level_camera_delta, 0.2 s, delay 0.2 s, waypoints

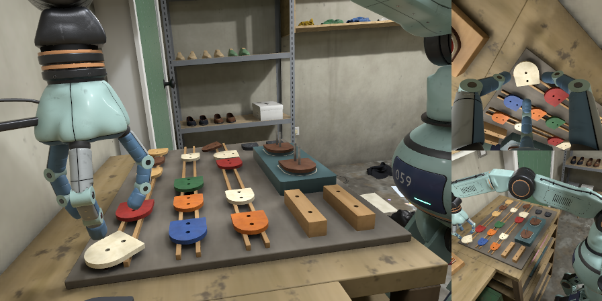R -156 152 309, -1 100 0, -22 0 98, 59, tips 0 -38 146, 32 18 146, -32 19 146. Base. Camera 229, -2 28 96, 100 7 0

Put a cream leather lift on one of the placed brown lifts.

R500542500500500500508t500496501i504502501m496502501 B500499500
